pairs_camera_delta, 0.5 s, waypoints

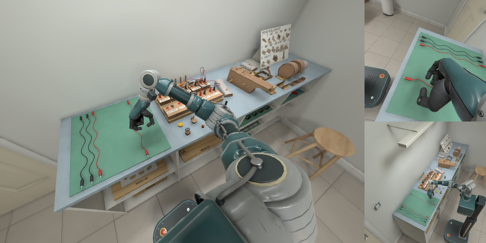R -171 32 564, 22 78 58, -92 36 -14, 12, tips 18 27 106, 18 66 107, 6 43 74, -10 40 66, -21 39 59. Base. Head -36 52. Camera 1397, 0 -62 -79

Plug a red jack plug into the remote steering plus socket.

position x=-19 y=+80 z=+52 rotation rx=-15.0 ry=-3.9 rz=-5.6 grip=-1 thumb thumb_x=+0 thumb_y=+0 thumb_z=+0 index index_x=+0 index_y=+0 index_z=+0 middle middle_x=+0 middle_y=+0 middle_z=+0 ring ring_x=+0 ring_y=+0 ring_z=+0 little little_x=+1 little_y=+1 little_z=-1 | base forward=+0 left=+0 turn_left=+0.0 | head pan=-0.1 tilt=+0.1
